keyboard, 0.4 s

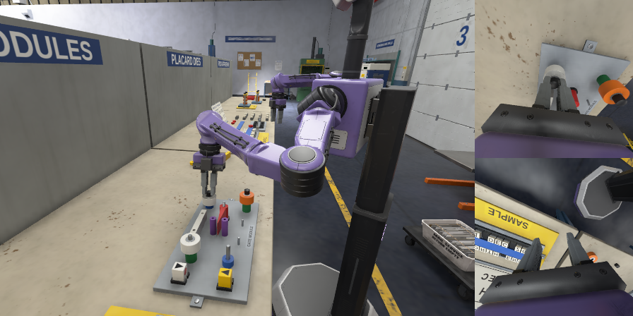R 225 274 1353, 0 100 0, 46 0 -89, 50. L -86 373 694, -3 99 -15, 99 1 -14, 17. Base. Camera 1307, 1 35 94, 100 -2 0

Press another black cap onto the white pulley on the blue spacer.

L> r1 w1 z14
